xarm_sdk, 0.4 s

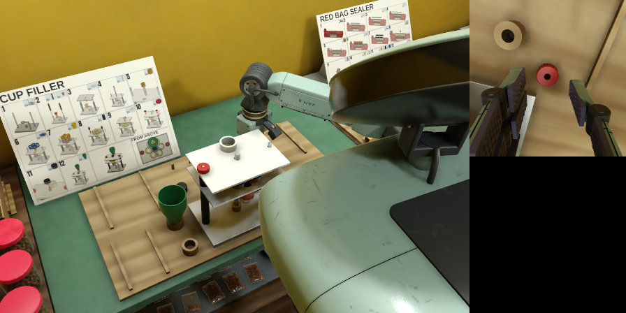R 695 -49 72, 0 0 -100, 38 -92 0, 44. Base. Camera -91 338 864, 68 -29 -67, -38 -93 2
arm.set_servo_cartesian([695.1, -49.3, 71.9, 180.0, 0.2, 22.4])
arm.set_gripper_position(312)
base.move(0.0, 0.0, 0.0)

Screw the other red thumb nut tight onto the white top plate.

arm.set_servo_cartesian([693.5, -49.6, 60.3, 180.0, 0.2, 22.2])
